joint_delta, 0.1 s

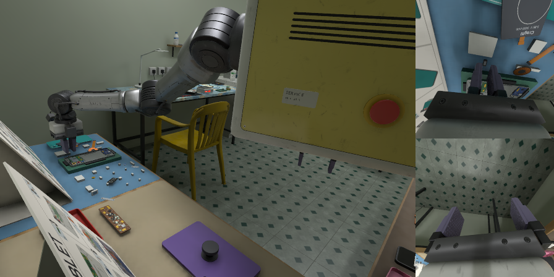R joints 81 18 -116 99 -104 64 -94, 448 -35 908, 0 0 -100, 0 -100 0, 94. L joints 44 41 113 64 -56 -85 -44, 103 809 889, 0 0 -100, 94 -34 0, 14. Torso joints 446. Base. Camera -499 28 1310, 87 34 -37, 40 -91 9

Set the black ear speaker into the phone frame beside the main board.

L497500503496501503502500 B500500500
